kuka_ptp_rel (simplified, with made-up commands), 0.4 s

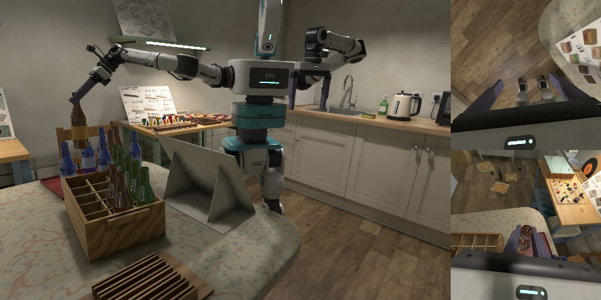R joints 98 31 78 93 119 70 -56, 195 -848 1120, 20 -68 -71, -96 -28 0, 28. L joints 116 17 -94 87 -65 95 -109, 439 37 1129, 0 0 -100, 0 -100 0, 128. Torso joints 399. Base. Camera 1362 -558 1250, -92 27 -28, 27 96 4

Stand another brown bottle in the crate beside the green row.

R: PTP_REL {A1 2.49, A2 -5.44, A3 -1.49, A4 0.83, A5 1.51, A6 8.40, A7 -9.75}
R: GRIP(0.0)
L: PTP_REL {A1 0.03, A2 0.02, A3 0.01, A4 0.09, A5 0.01, A6 -0.01, A7 0.07}
